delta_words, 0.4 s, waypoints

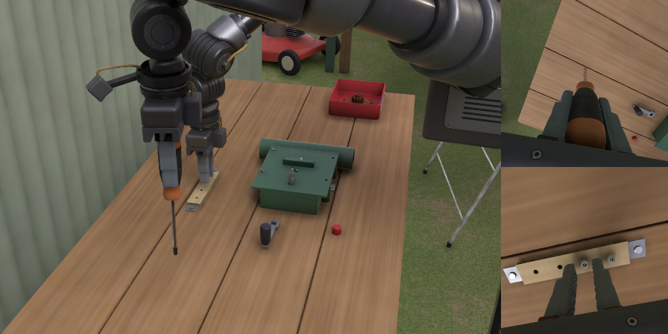R -105 690 1190, 0 100 0, 25 0 97, 20. L -114 428 748, 0 100 0, 3 0 100, 29. Base. Camera 721, -1 49 87, 100 1 0

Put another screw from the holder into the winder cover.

R right 1 down 9 tipaway 0 L right 0 close 28
